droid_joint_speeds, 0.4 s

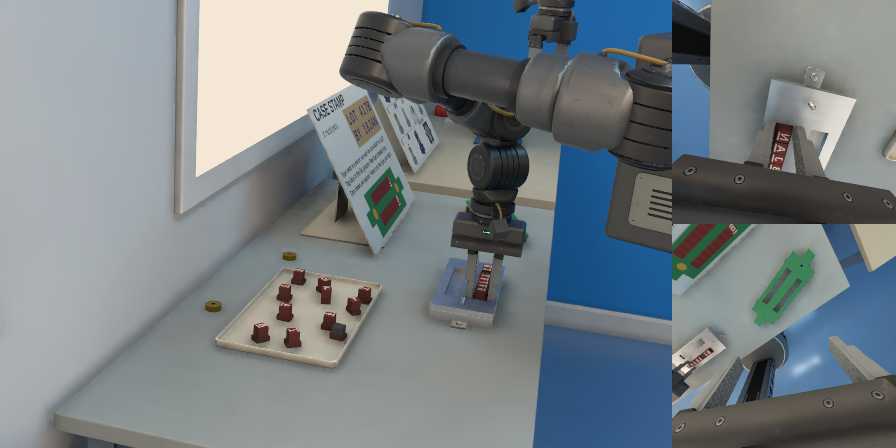R joints -35 140 50 110 -76 37 150, 466 -341 333, 0 0 -100, 0 -100 0, 110. L joints 95 6 -114 129 -68 -10 142, 342 84 40, 0 0 -100, 93 37 0, 25. Torso joints 766. Camera -222 1287 561, 55 -77 -31, -80 -60 7

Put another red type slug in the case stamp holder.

[0.00, 0.00, 0.00, 0.00, 0.00, 0.00, 0.00, 0.00, 0.09, 0.01, 0.06, 0.07, -0.02, 0.09, 0.06, 0.73, 0.000]
